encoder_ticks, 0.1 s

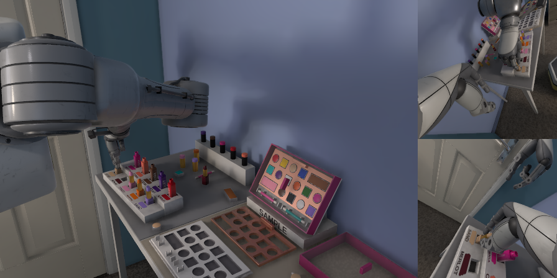R joints 76 -5 -84 60 -117 39 -163, 477 333 60, 4 1 -100, 34 94 2, 4, tips 16 35 134, 18 62 136, 7 49 68, -11 47 60. L joints 23 91 -37 103 117 -48 -51, 524 501 161, 0 0 -100, -56 83 0, 14, tips 15 -29 135, 17 -73 135, 7 -47 80, -11 -43 71. Torso joints 792. Camera -79 -683 614, 64 66 -39, 71 -71 -3
2907,1996,1092,2733,713,2491,193,4,16,35,134,18,62,136,7,49,68,-11,47,60,2314,3080,1622,3220,3384,1507,1463,14,15,-29,135,17,-73,135,7,-47,80,-11,-43,71,792

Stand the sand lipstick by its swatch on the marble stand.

2907,1996,1092,2733,713,2491,193,8,15,30,134,17,67,136,7,48,68,-11,46,61,2314,3080,1622,3220,3384,1506,1463,14,15,-29,135,16,-73,135,7,-47,80,-11,-43,71,792
